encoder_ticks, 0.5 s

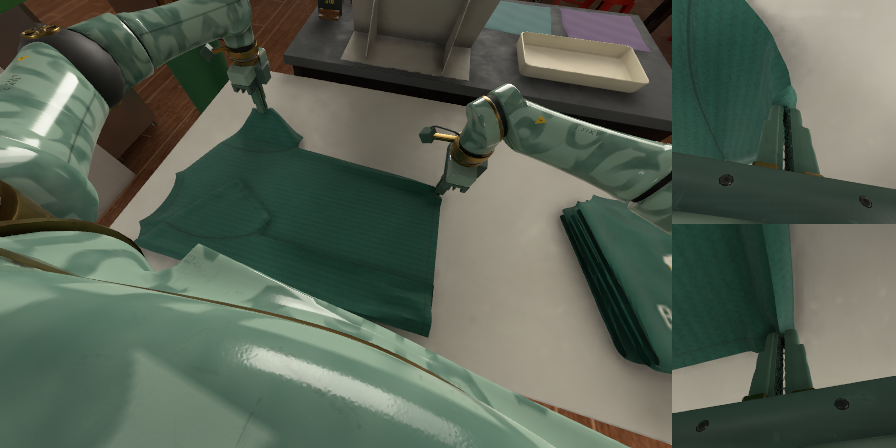R joints 90 20 -96 82 -129 93 -61, 548 -81 33, 6 0 -100, 99 13 6, 4. L joints 87 52 -81 62 115 -102 -40, 585 445 71, 1 0 -100, 99 13 1, 4. Torso joints 274. Base. Head 24 64. Camera 149 25 488, 40 18 -90, 41 -91 0
3075,2272,956,2978,578,3110,1350,4,3037,2635,1128,2759,3354,891,1589,4,274,0,0,2048,2321,2775

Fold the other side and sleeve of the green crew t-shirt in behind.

3092,2313,956,3090,537,3111,1424,7,3083,2748,1125,2958,3419,810,1715,6,274,0,0,2048,2321,2775
